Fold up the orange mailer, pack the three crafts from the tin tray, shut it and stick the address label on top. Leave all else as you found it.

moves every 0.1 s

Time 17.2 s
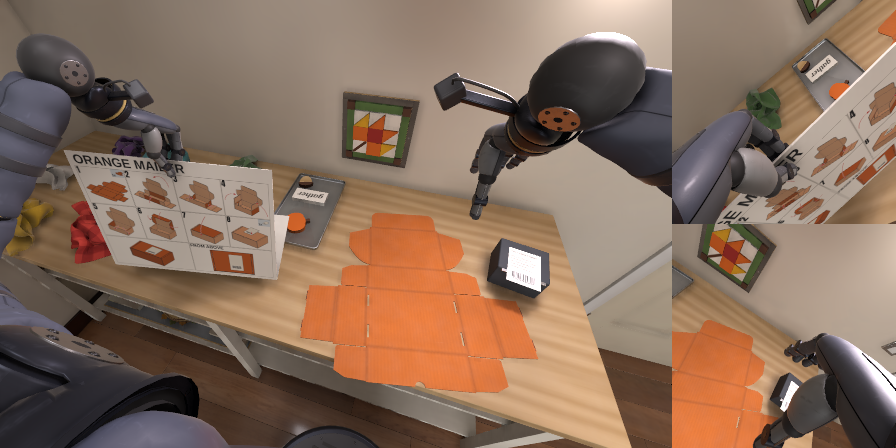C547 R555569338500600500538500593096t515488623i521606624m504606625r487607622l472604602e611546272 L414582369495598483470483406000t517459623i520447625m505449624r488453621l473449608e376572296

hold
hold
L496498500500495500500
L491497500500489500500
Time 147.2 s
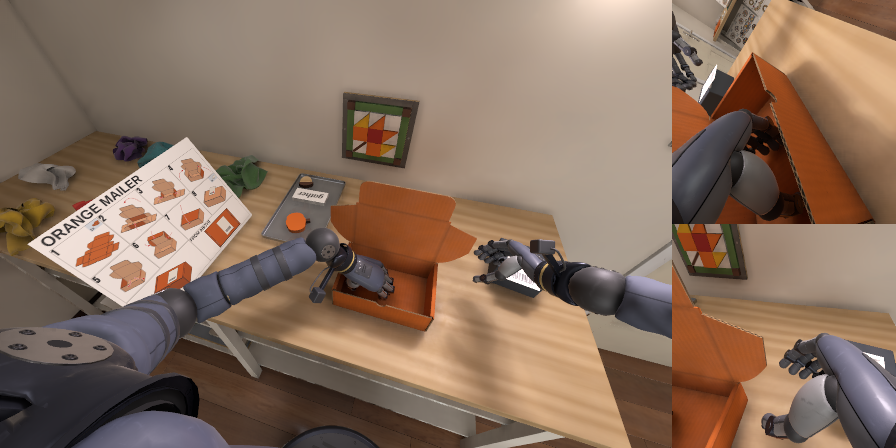C547 R581630342447581525542500591060t515510624i521584625m504584625r487585621l473587609e628551247 L519660343510597522405502533061t515493624i520417625m504416625r488415622l472413609e423615307

R502502505e500503500
Re500501500
hold
hold
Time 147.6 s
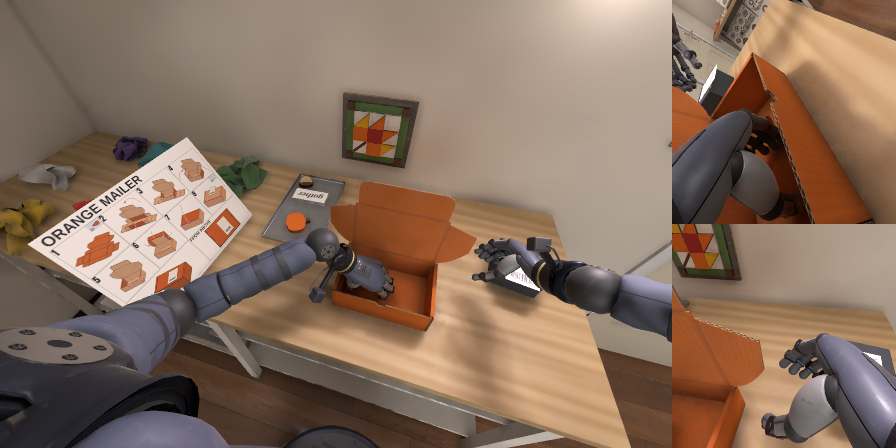C547 R582631343447581527545500590060t515510624i521584625m504584625r487585621l473587609e627552248 L519660343510597522405502533061t515493624i520417625m504416625r488415622l472413609e423615307

R500501502
hold
hold
R500501502
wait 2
R500502502
hold
R492502503
R476501505
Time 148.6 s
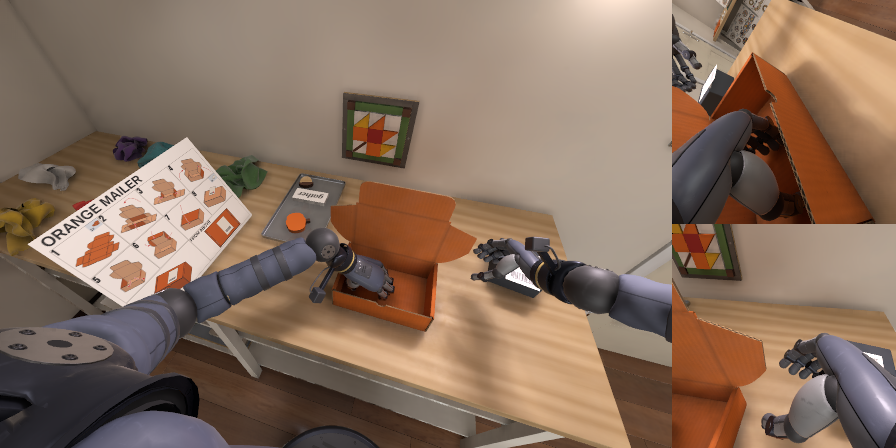C547 R580631343447581527544500590060t515510624i521584625m504584625r487585621l473587609e627552248 L519660343510597522405502533061t515493624i520417625m504416625r488415622l472413609e423615307

R468502497
R474505479
R483506472500500499500
R487504481502500497500i500498500
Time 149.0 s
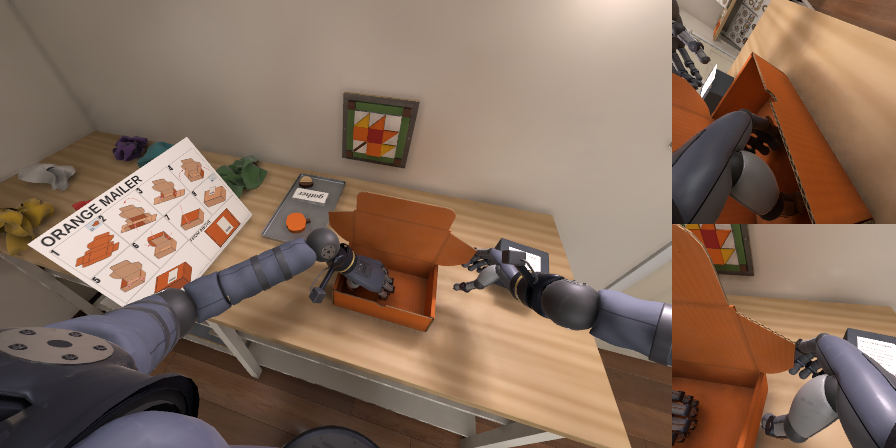C547 R569631336448581527545499589061t515510624i521588625m504584625r487585621l473587609e628558245 L519660342510597522405502533061t515493624i520417625m504416625r488415622l472413609e423615307

R486503492504500494500i500495500
R484500498507501491500i500494500
R479499502509501490500i500493500e494514511
R476499505510500489500
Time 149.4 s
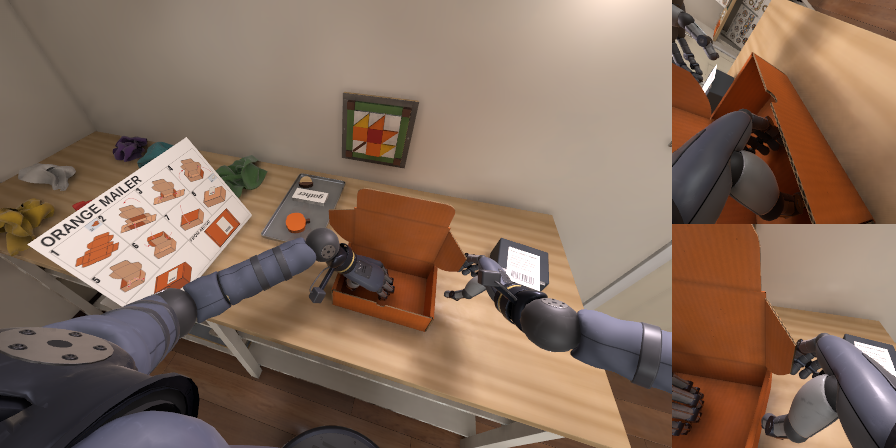C547 R563632334459584536546485588060t515510624i520586625m504584625r487585621l473587609e627564247 L519660342510597521405502533061t515493624i520417625m504416625r488415622l472413609e423615307

R474500510512500489500i501495500
R474501516513500489500
R477503522513499489500e480520527
R482504527513499489500i502501500e479517526
